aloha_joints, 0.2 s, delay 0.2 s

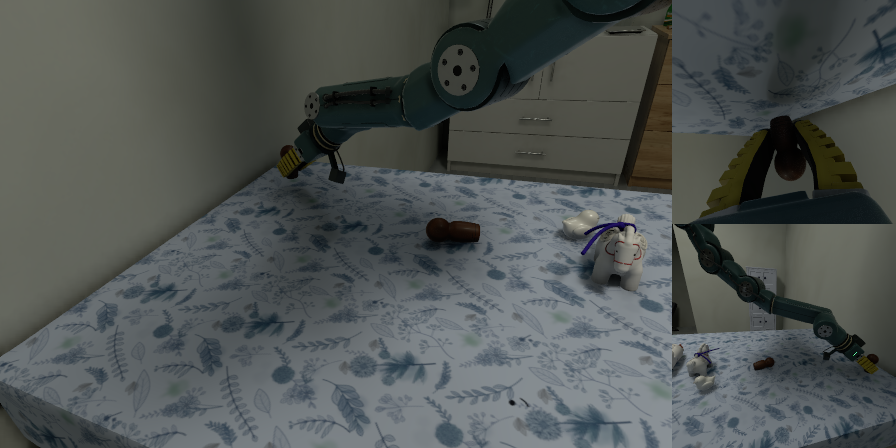R joints 116 28 13 38 15 -29 -18, -321 -580 47, -23 -75 -62, 95 -31 2, 27. Torso joints 285. Base. Camera 441 -131 378, -80 -37 -48, -39 92 -7
[2.033, 0.497, 0.225, 0.668, 0.268, -0.505, -0.312, 0.29, 0.285, 0.000, 0.000, 0.000]

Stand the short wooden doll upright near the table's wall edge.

[2.032, 0.551, 0.182, 0.614, 0.288, -0.466, -0.310, 0.23, 0.285, 0.000, 0.000, 0.000]
